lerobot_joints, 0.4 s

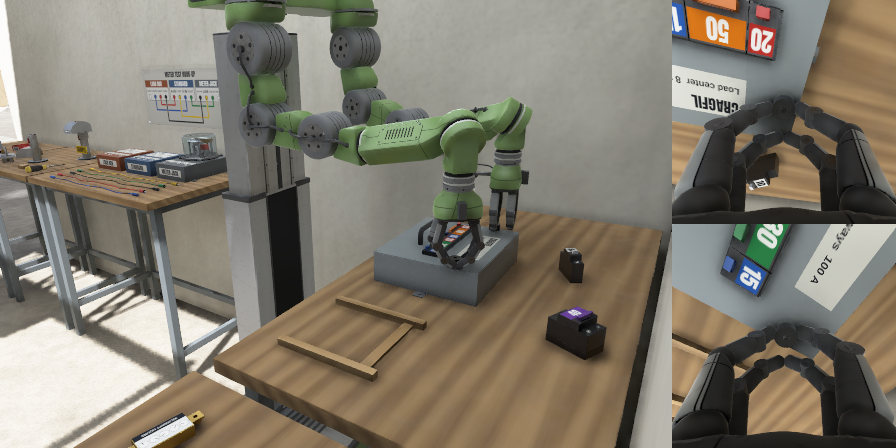R joints -1 1 71 27 43 -124 12, 565 -184 91, 0 1 -100, 84 54 1, 19, tips 19 -15 147, 18 20 147, -18 7 143, -18 -7 143. L joints -14 13 50 42 48 -131 -18, 577 78 91, 0 0 -100, -19 98 0, 20, tips 19 17 146, 18 -19 146, -18 -8 143, -18 7 142. Torso joints 806. Base. Camera 907 -1057 485, -56 76 -32, 81 58 -4
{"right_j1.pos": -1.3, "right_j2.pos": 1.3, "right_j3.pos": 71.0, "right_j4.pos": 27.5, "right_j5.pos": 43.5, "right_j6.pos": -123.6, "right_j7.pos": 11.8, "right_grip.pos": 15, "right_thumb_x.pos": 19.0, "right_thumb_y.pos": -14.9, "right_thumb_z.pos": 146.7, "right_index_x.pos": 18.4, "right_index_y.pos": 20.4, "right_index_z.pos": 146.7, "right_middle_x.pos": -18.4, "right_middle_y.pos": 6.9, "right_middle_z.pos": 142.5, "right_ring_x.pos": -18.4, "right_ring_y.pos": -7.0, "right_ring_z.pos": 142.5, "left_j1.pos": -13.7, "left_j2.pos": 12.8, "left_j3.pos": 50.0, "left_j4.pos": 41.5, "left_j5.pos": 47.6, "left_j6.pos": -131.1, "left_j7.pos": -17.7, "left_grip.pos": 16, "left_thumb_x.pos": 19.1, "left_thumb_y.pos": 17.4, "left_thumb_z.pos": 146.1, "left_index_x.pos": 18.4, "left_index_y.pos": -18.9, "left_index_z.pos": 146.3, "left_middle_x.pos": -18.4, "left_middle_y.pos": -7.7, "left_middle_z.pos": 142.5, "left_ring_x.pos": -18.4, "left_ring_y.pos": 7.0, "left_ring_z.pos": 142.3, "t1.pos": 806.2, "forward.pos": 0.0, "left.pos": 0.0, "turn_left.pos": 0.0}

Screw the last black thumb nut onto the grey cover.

{"right_j1.pos": -1.4, "right_j2.pos": -4.1, "right_j3.pos": 81.3, "right_j4.pos": 19.9, "right_j5.pos": 40.6, "right_j6.pos": -119.3, "right_j7.pos": 61.1, "right_grip.pos": 3, "right_thumb_x.pos": 18.8, "right_thumb_y.pos": -6.6, "right_thumb_z.pos": 143.6, "right_index_x.pos": 18.4, "right_index_y.pos": 4.3, "right_index_z.pos": 141.2, "right_middle_x.pos": -18.4, "right_middle_y.pos": 5.5, "right_middle_z.pos": 142.0, "right_ring_x.pos": -18.4, "right_ring_y.pos": -5.6, "right_ring_z.pos": 142.0, "left_j1.pos": -15.5, "left_j2.pos": 14.5, "left_j3.pos": 43.9, "left_j4.pos": 47.9, "left_j5.pos": 50.4, "left_j6.pos": -135.1, "left_j7.pos": -67.2, "left_grip.pos": 4, "left_thumb_x.pos": 18.8, "left_thumb_y.pos": 9.1, "left_thumb_z.pos": 143.0, "left_index_x.pos": 18.4, "left_index_y.pos": -6.0, "left_index_z.pos": 141.6, "left_middle_x.pos": -18.4, "left_middle_y.pos": -7.2, "left_middle_z.pos": 141.7, "left_ring_x.pos": -18.4, "left_ring_y.pos": 6.1, "left_ring_z.pos": 142.0, "t1.pos": 806.2, "forward.pos": -0.1, "left.pos": -0.1, "turn_left.pos": 0.0}
